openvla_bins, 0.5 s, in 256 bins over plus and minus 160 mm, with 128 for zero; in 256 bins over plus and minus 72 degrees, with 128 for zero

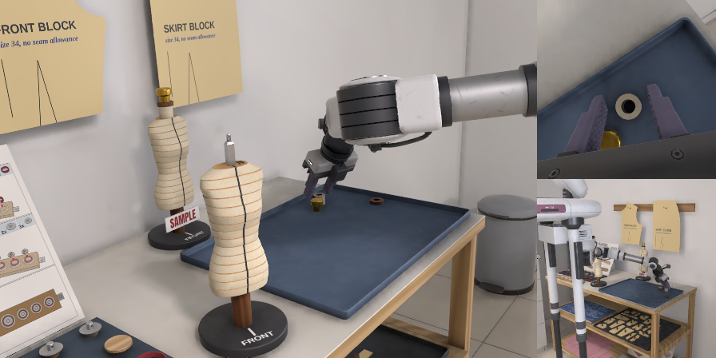R 116 25 1284, -22 67 71, 87 -19 45, 44. Base. Camera 1213, -5 -95 -30

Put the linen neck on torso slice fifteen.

128 135 130 128 128 128 50 128 128 128
